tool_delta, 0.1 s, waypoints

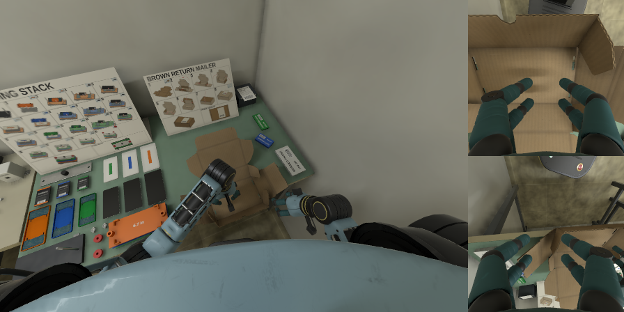R 186 623 173, -25 91 33, -92 -12 -38, 46, tips 18 -31 132, 19 31 131, -19 33 132, -19 -31 131. L -37 664 209, 0 100 0, -94 0 -34, 39, tips 19 28 132, 19 -28 131, -19 -28 131, -19 28 131. Base. Head -7 59. Camera 1578, 0 86 52, 100 0 0

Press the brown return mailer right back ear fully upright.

R450529493506524503493t500503500i500496499m500495500r500504499 L493519470500501500499t500500500i500500500m500500500r500500500 B499500500 E499498
